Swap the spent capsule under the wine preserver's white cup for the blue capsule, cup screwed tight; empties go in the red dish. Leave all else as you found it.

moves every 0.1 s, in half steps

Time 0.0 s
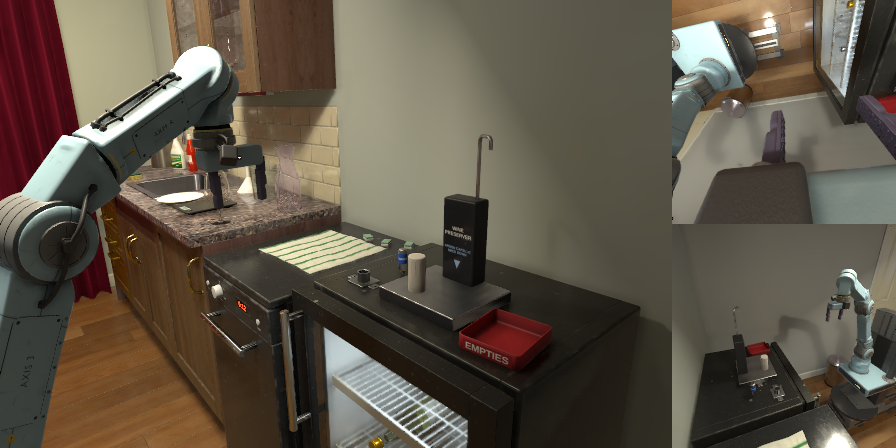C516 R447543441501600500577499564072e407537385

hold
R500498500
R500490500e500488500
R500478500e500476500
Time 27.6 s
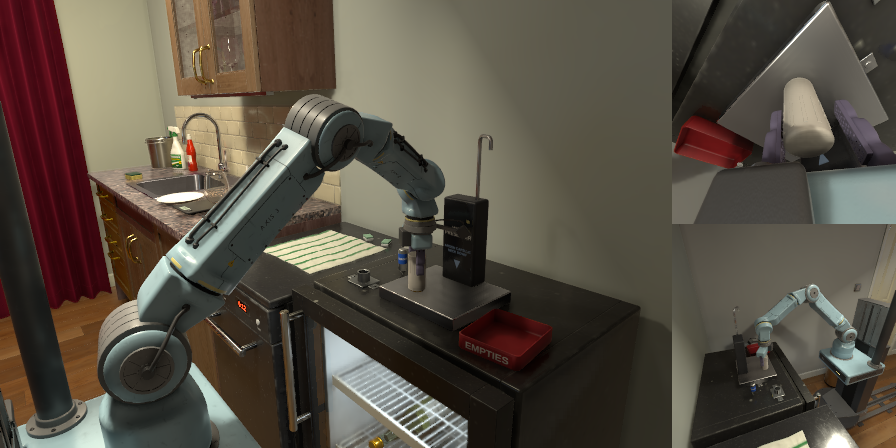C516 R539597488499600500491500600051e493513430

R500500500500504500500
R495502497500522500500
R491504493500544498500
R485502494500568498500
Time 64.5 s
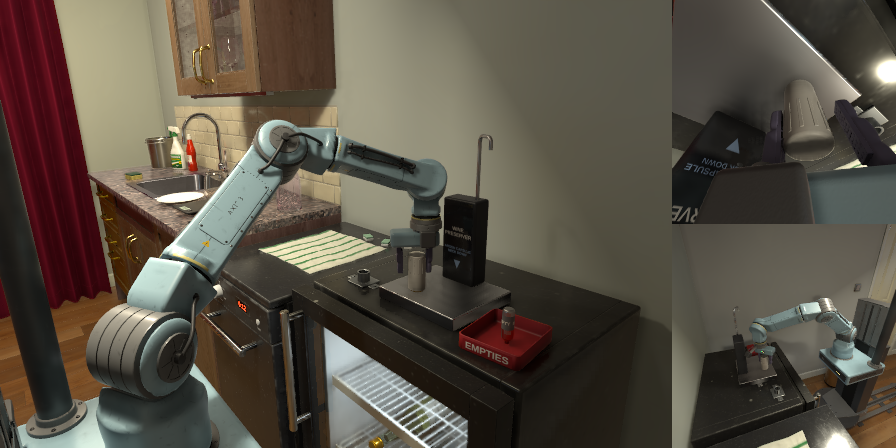C516 R544598493500600500400500507051e470525467

hold
R498500500500498500500
R503498506500482500500
R506498511500460500500
R506498515500436500500
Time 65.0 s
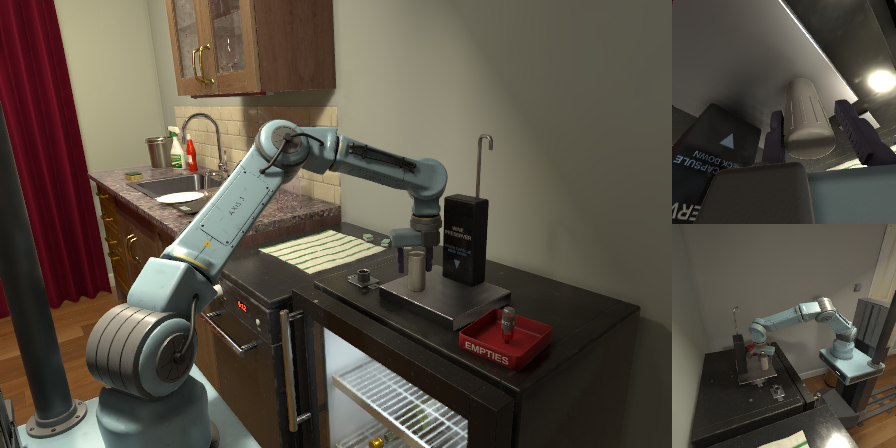C516 R544597494500600500400500492051e471524466

R502500518498416500500
R495500519498402500500
R489500520498392502500
R484498516500386502500
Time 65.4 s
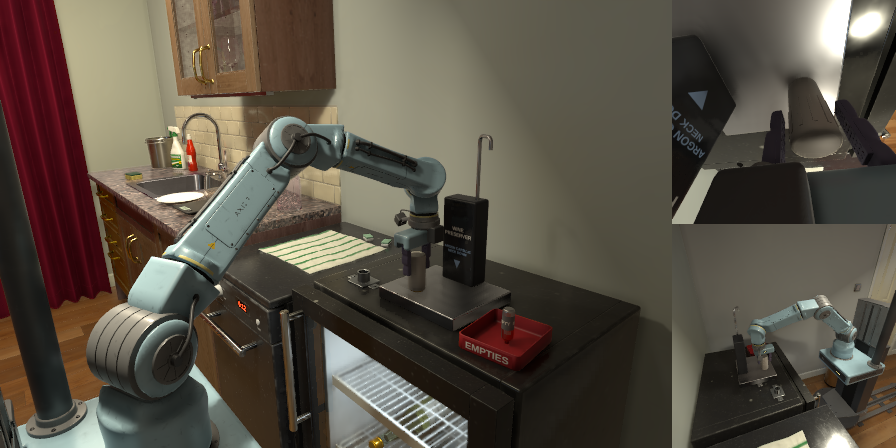C516 R543597498500600500430500429051e474522462

R480500513500386500500
R477500507500386500500
R474500502498386500500
R475500497498388500500
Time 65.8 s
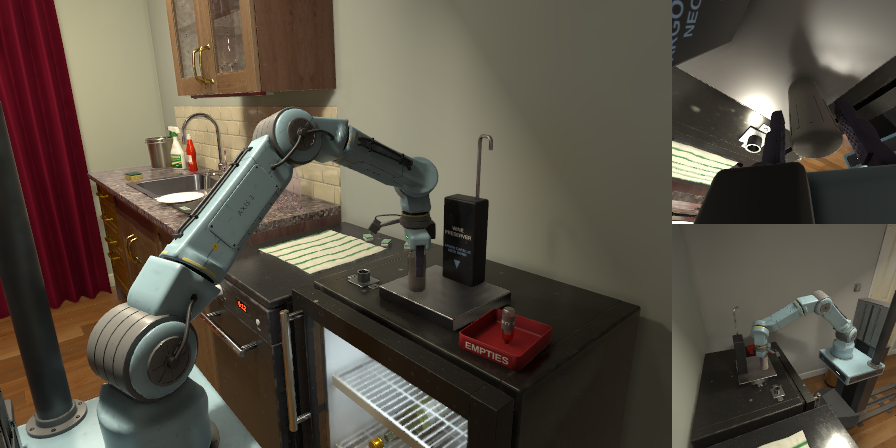C516 R538597500500600500509500400051e476517456

R477500493498388502500
R480500487500388502500e506478469
R483500482500388500500
R485500480500386500500
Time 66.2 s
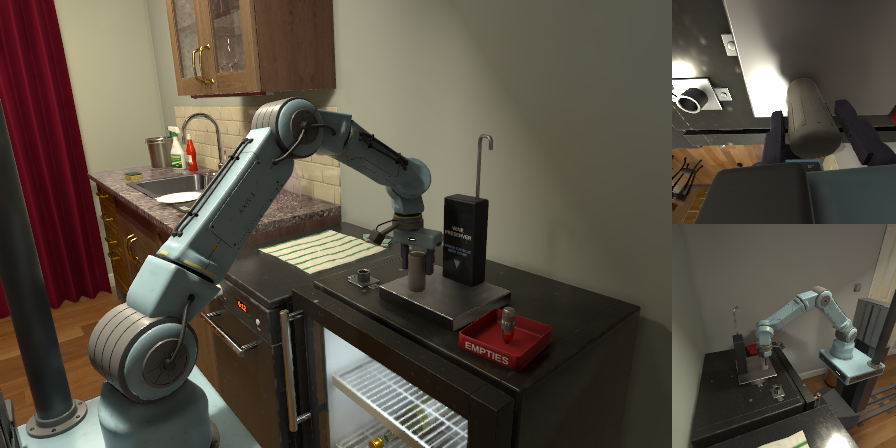C516 R534597497500600500581500442051e477512449

R491502477500386500500
R497502476498388500500
R501500476498388500500
R507498477500390502500
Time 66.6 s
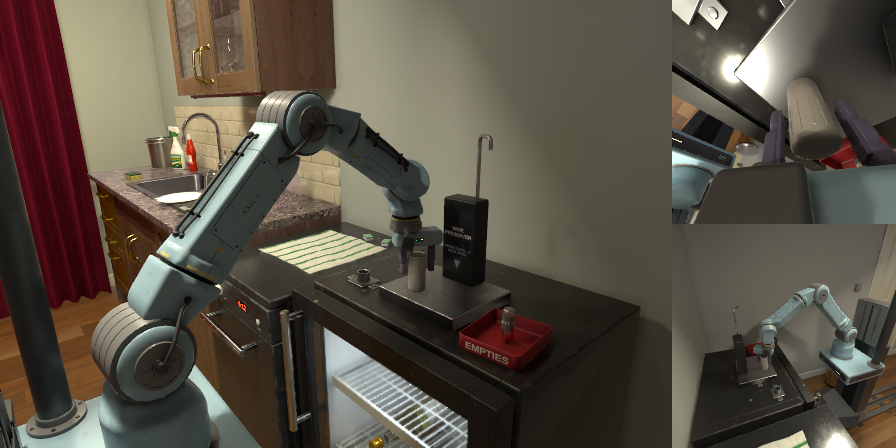C516 R533597493500600500599500513051e481509441

R511500478500390502500
R514502482500392500500
R516502486500394500500
R518500487500402500500
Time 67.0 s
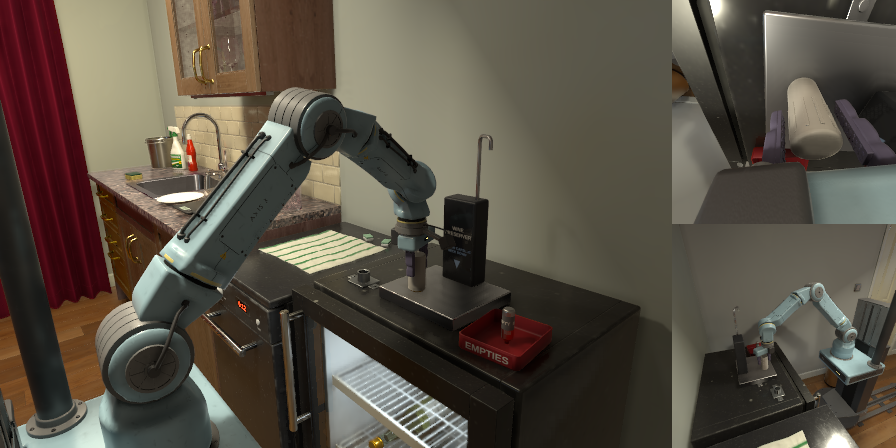C516 R536597488500600500550500587051e488510433

R519500493500414500500
R514500500498434500500
R510500503498452502500
R507500505500468502500
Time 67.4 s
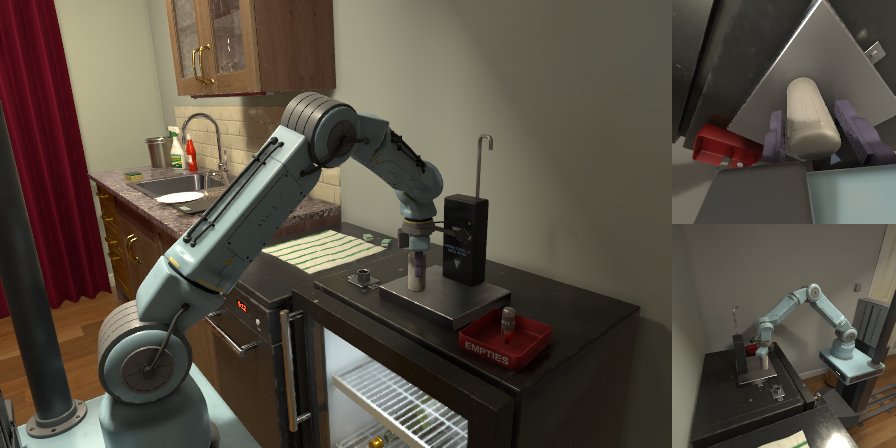C516 R539597488500600499500501600051e492512430

R505500505500482500500
R501500506500492500460
R499500504500496500460
R500500500500500500460
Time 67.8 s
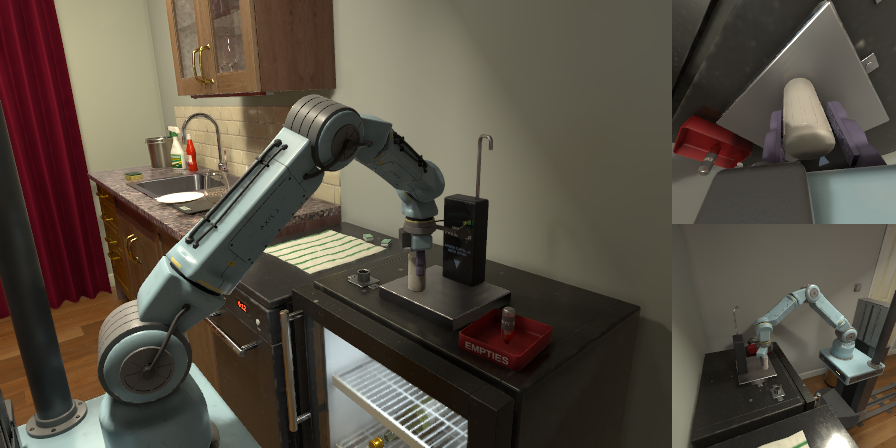C516 R539597488500600500490500600043e493513430

R500500500500502500461
hold
R500500498500500500500
R498500498500512500500
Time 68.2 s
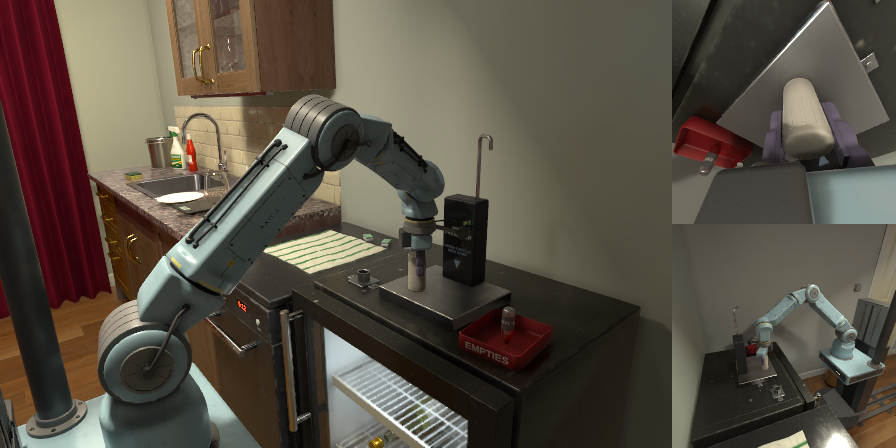C516 R539597489500600500491500600037e493513430

R494502501500532500500
R490502501500556500500
R488502504500578500500
R487502506500594498500
